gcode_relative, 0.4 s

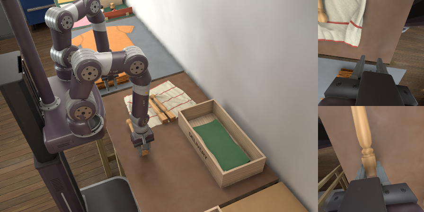R 272 -178 851, 0 5 -100, 100 4 1, 31. L 249 298 896, 0 0 -100, -100 0 0, 36. Base. Camera 67 -1070 1923, 24 71 -66, 93 -37 -6

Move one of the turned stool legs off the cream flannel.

T1 G91 G1 X9.1 Y-83.0 Z-8.6 A-0.3 B0.1 C-1.5 S21.5
T2 G91 G1 X0.0 Y-0.4 Z0.1
